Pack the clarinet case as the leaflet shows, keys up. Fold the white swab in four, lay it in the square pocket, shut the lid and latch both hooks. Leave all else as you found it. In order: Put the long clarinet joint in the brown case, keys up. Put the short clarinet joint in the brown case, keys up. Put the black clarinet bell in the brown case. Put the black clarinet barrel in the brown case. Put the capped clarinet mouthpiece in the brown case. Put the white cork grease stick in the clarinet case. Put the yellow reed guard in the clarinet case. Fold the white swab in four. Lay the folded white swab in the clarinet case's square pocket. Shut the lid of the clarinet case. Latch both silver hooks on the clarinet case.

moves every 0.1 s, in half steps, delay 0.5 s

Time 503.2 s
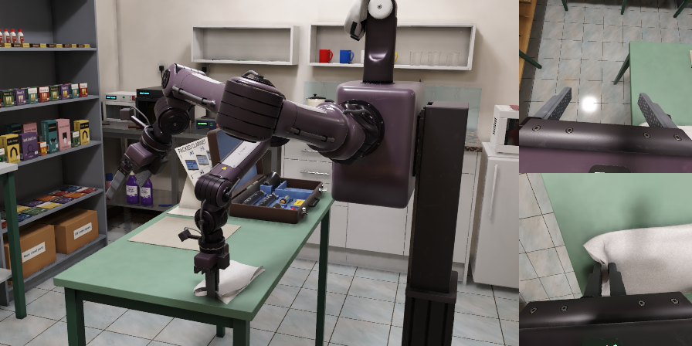C513 R467658577502600504541496591010e509550622 L420577543447582522538500593104e491520462

R522438548484500506500
R527430554483500508500 L507496505
R530434562480500508500
R531444566478500509500
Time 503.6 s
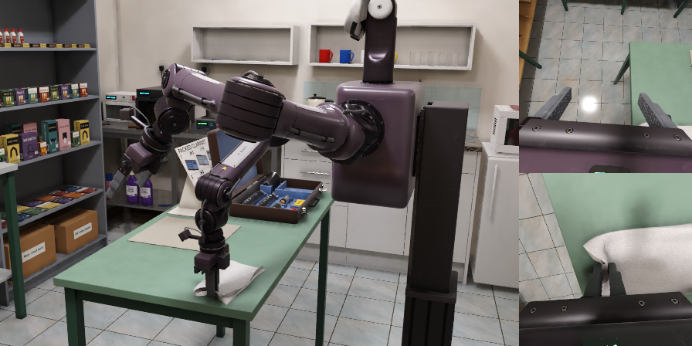C513 R468657578501600502541498591010e509549626 L420577542447582522538500593104e491520462

R532466571476498509500
R535490577474498510500e580498611
R535514577474500510500
R534532572477500510500
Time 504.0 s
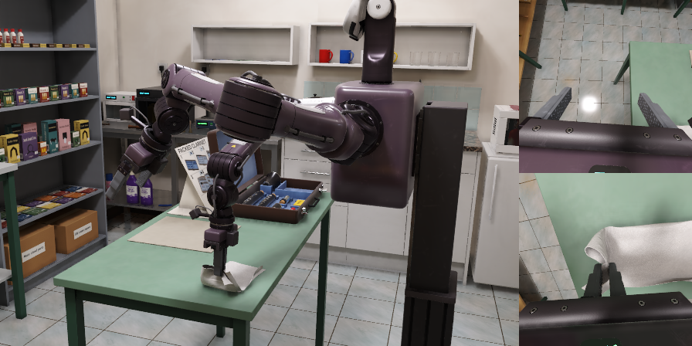C513 R472645588495599491541510591010e512542645 L420576543447582522538500593104e491520462

R531542566480500508500
R529542561483500508500
R526540558484502506500
R525540553484500506500
